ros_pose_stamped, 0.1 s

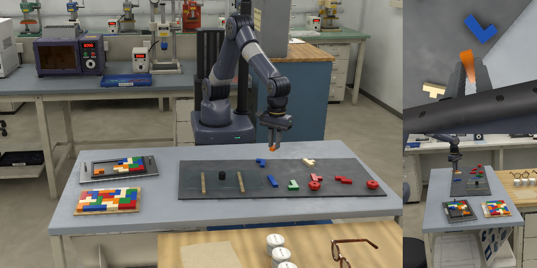R 533 158 86, 0 0 -100, -67 -74 0, 16. Base. Camera 1923 -259 716, -92 9 -38, 10 99 0
pose: {position: {x: 0.5332, y: 0.1577, z: 0.0861}, orientation: {x: 0.933, y: -0.360, z: -0.001, w: 0.001}}
gripper: {position: 0.0164}
base: {forward: 0.0000, left: 0.0000, turn_left: 0.000}

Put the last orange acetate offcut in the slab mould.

pose: {position: {x: 0.5269, y: 0.0907, z: 0.0865}, orientation: {x: 0.918, y: -0.397, z: -0.001, w: 0.001}}
gripper: {position: 0.0115}
base: {forward: -0.0001, left: 0.0002, turn_left: 0.000}
